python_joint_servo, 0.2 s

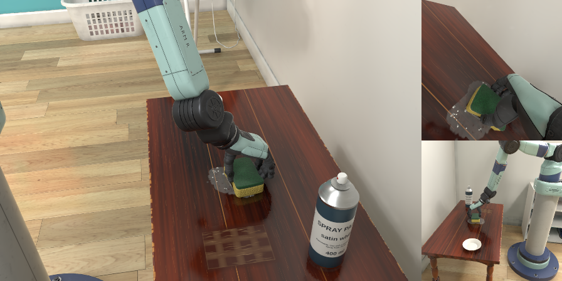R joints -31 84 -25 93 -21 -34 44, 548 114 472, 0 0 -100, 97 25 0, 49, tips 16 11 125, 21 75 126, 4 74 125, -13 70 122, -28 85 109. Camera 382 -581 1095, 10 80 -60, 99 -15 -3
arm.servo_j([-0.549, 1.459, -0.435, 1.622, -0.372, -0.597, 0.768])
arm.gripper.move(0.049)
arm.move_thumb(0.016, 0.011, 0.125)
arm.move_index(0.021, 0.075, 0.126)
arm.move_middle(0.004, 0.074, 0.125)
arm.move_ring(-0.013, 0.070, 0.122)
arm.move_little(-0.028, 0.085, 0.109)

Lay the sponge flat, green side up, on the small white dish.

arm.servo_j([-0.512, 1.460, -0.414, 1.533, -0.422, -0.526, 0.790])
arm.gripper.move(0.033)
arm.move_thumb(0.015, 0.018, 0.125)
arm.move_index(0.021, 0.072, 0.126)
arm.move_middle(0.004, 0.073, 0.125)
arm.move_ring(-0.013, 0.068, 0.121)
